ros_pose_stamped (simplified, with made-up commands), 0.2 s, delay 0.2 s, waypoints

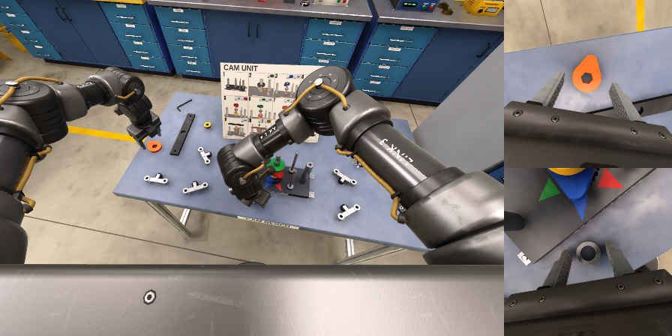R 412 -15 866, 23 -15 -96, -57 -82 0, 56. L 653 421 906, 15 23 -96, 85 -53 1, 74. Base. Head 0 57. Camera 120 0 1522, 54 0 -84, 0 -100 0
right_pose: {position: {x: 0.4121, y: -0.0151, z: 0.8661}, orientation: {x: 0.946, y: -0.294, z: 0.133, w: 0.040}}
right_gripper: {position: 0.0557}
left_pose: {position: {x: 0.6531, y: 0.4207, z: 0.9059}, orientation: {x: -0.867, y: -0.479, z: -0.123, w: 0.065}}
left_gripper: {position: 0.0737}
base: {forward: 0.0000, left: 0.0000, turn_left: 0.000}
head: {pan: 0.002, tilt: 1.000}

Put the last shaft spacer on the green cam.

right_pose: {position: {x: 0.4125, y: -0.0151, z: 0.8662}, orientation: {x: 0.944, y: -0.298, z: 0.133, w: 0.044}}
right_gripper: {position: 0.0247}
left_pose: {position: {x: 0.6530, y: 0.4203, z: 0.9066}, orientation: {x: -0.868, y: -0.477, z: -0.122, w: 0.068}}
base: {forward: -0.0001, left: 0.0000, turn_left: 0.000}
